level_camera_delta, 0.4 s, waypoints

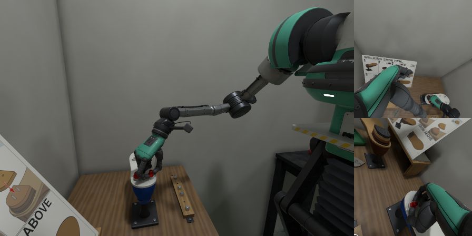R -80 327 504, 1 100 1, -66 1 -75, 7, tips 18 31 106, 18 63 108, 7 44 65, -10 40 58, -22 40 53. L -37 -152 229, -13 68 72, 85 -29 43, 96, tips 15 12 123, 21 -106 124, 4 -106 125, -13 -107 122, -28 -104 102. Base. Camera 494, 1 24 97, 100 -2 0

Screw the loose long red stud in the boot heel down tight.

R499500498500400500506t500497501i500504499m500500501r500500500l501500500 L500500500 B500500500
